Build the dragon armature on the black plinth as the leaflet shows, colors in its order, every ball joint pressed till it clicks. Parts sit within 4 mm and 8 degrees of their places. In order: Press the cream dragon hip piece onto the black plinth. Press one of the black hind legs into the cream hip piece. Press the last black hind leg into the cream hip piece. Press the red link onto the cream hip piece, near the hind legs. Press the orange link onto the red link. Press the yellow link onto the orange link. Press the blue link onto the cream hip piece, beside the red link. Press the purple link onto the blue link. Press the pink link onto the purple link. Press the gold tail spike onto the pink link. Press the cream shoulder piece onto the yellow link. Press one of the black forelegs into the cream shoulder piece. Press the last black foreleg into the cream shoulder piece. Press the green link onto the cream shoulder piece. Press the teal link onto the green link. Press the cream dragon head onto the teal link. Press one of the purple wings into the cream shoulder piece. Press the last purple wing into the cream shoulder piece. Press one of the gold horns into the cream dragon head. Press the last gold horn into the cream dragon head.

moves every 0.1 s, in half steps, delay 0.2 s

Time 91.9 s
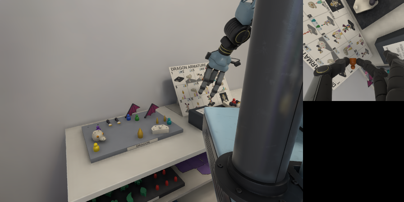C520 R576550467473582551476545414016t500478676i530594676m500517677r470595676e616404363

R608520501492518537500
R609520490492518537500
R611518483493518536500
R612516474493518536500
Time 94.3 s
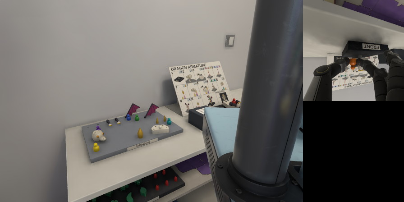C520 R635584456437555556430492429017t500477676i530596676m500517678r470597675e671443368

R492518503
R492524503
R494522502
R496518501
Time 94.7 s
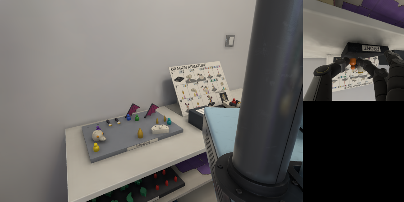C520 R634587457437555556430492429017t500477676i530597675m500517678r470597675e672445369

R498516501
R498518501t500505498m500490496
R497520499t500507498i500499500m500489496r500499500
R497520499t500507498m500487495
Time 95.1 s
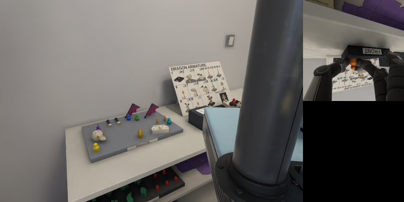C520 R634588457438554557430494429016t500478675i530597675m500518678r470597675e673447369

Rt500508498m500485494r500498501
Rt500509497i500499501m500483493
Rt500510497
hold
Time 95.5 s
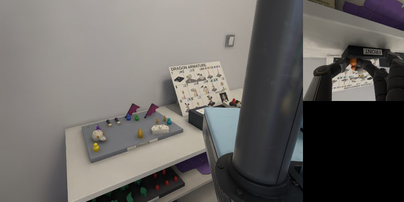C520 R634589457438553557430495429015t500479674i530596676m500518678r470595676e673447369

hold
R497514497
R497512497
R497510497
